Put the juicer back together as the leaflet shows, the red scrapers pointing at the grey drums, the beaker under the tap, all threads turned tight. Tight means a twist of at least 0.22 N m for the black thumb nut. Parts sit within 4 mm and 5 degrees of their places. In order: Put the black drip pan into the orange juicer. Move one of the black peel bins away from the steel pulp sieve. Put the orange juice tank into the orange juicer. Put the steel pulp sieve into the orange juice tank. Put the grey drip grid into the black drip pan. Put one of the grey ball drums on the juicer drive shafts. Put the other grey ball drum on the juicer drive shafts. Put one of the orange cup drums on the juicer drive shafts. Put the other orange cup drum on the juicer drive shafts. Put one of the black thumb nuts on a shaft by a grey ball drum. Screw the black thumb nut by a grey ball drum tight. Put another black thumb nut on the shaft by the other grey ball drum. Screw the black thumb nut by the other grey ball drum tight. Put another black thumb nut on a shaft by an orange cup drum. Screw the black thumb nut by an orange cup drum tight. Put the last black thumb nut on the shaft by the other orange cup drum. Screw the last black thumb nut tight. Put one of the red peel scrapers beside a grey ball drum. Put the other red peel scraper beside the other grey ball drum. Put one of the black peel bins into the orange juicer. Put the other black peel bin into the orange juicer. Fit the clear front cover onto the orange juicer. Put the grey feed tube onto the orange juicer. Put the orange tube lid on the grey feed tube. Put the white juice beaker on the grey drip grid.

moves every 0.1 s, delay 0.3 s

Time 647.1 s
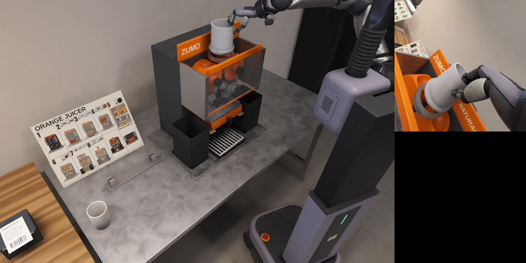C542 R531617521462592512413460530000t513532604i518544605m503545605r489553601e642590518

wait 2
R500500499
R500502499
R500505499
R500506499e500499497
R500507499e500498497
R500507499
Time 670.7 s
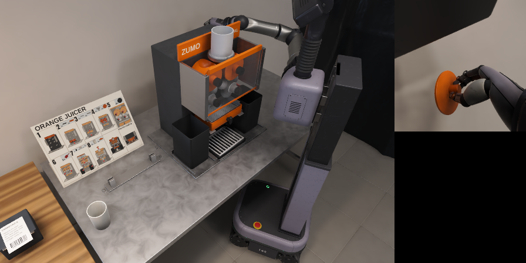C542 R512661627456578545422442523014t512525604i520551605m504552605r491537546e622663606

R513436465497505498500
R513437462497504498500
R512440459497503497500
R512442456497502496500
R511445452497500495500
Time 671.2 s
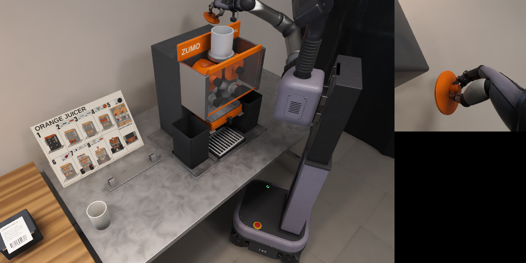C542 R518634615461580545424444533014t512525604i520551605m504552605r491537546e616653605

R511448448497499495500
R510453444497497494500
R509458440498495493500
R507465436498493492500e479465471
R505471433499490491500e479469470
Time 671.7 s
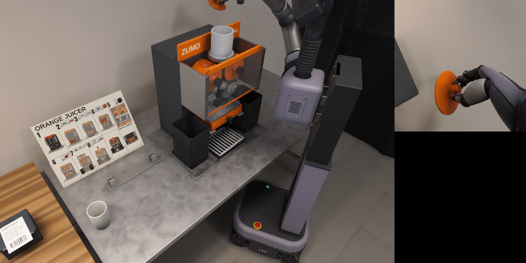C542 R522612597466585541421450537014t512525604i520551605m504552605r491537546e607637599

R503479431499488491500
R502486429500486490500
R501493428500483490500
R499499428501481490500
R496505428501478490500
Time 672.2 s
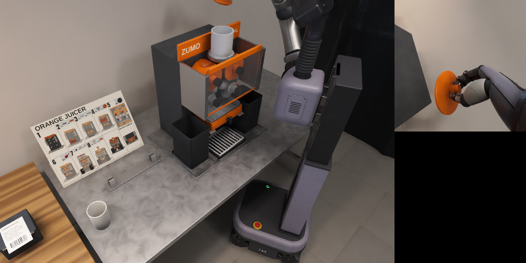C542 R525600571471589535412461528014t512525604i520551605m504552605r491537546e599622587

R493510429502476490500
R491514431503474490500
R490515436503473491500
R491513449503477493500
R493509463502482495500
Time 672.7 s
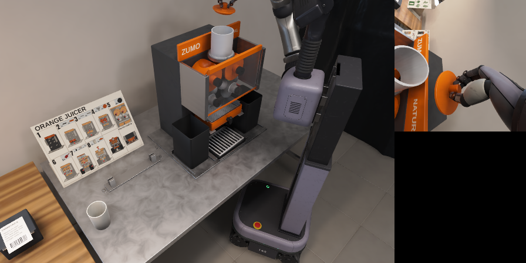C542 R524601542475592529403474500014t512525604i520551605m504552605r491537546e592615576

R496505479
hold
hold
R500499499500499500500
hold
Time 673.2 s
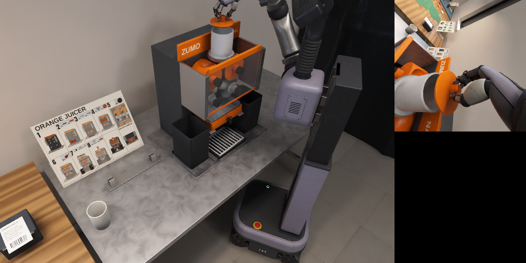C542 R521605525476593526405483474014t512525604i520551605m504552605r491537546e584614570

hold
hold
R500501499
R501503498
R501505498500500499500
R501506497
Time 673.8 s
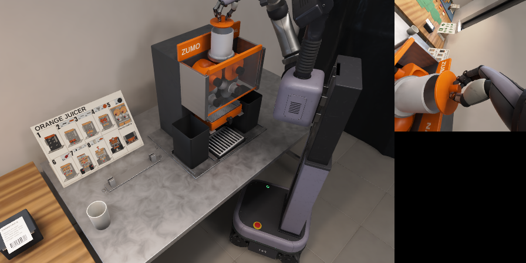C542 R521605525476593526405483473014t512525604i520551605m504552605r491537546e584614570

R501507497
R501507497500501499500
R501507498
R501507498500500499500
R501507499
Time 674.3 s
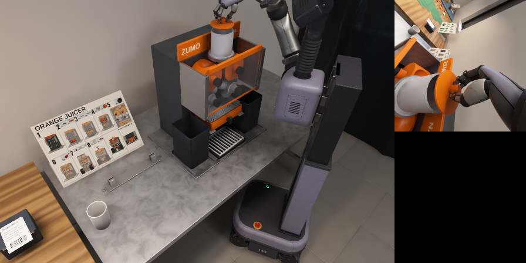C542 R521607524476594526405483473014t512525604i520551605m504552605r491537546e584615571

R500507499
R500507499
R500507499
R500506499
hold
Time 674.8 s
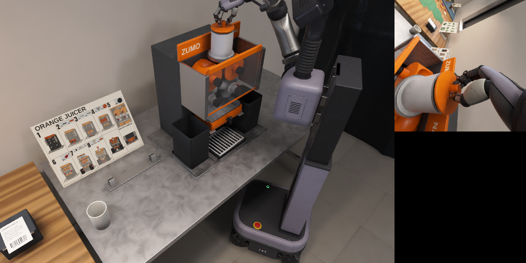C542 R521610524477594526405484473014t512525604i520551605m504552605r491537546e584616572

R500502499
hold
hold
Rt502517494i498491497m500493497
Rt501506498i499497499m500497499
Rt500499500i500501500m500501500
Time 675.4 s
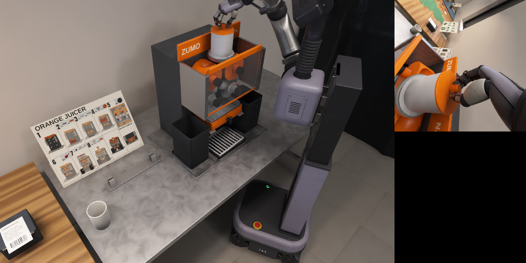C542 R521612524477594526405484473014t512524604i520551605m504552605r491537546e584616574

Rt500498500i500502500m500502500
Rt500497500i500503500m500503500
Rt500496500i500504500m500504500
Rt500493500i500509500m500508500r500498503
Rr500497505
Rt501495500m501505500r500498506
Rt501496501r500499505
Rr500500504
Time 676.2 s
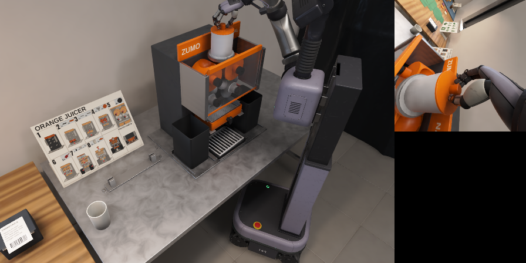C542 R521612524477594526405484473028t512518604i520559605m504559605r491536548e584616574

R500498499
R500495499
R500488499
R501481498t500501500
R502473496
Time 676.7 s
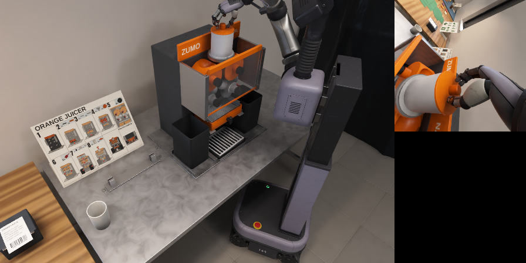C542 R521612524477594526405485473035t512515605i520562605m505563605r491534555e584616574

R504468494
R505470493t500501500
R505477494
R503486496
hold
